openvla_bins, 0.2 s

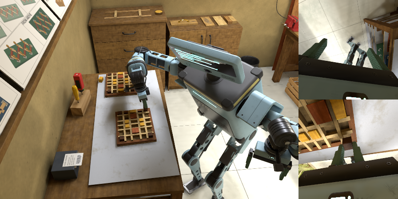R -24 30 1501, 21 74 64, -15 -62 77, 24. L 434 268 932, 2 77 63, -90 -26 36, 110. Base. Camera 1057, -3 -78 -63

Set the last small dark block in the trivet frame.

128 132 131 128 128 128 33 128 128 128 128 128 128 255 128 128 128
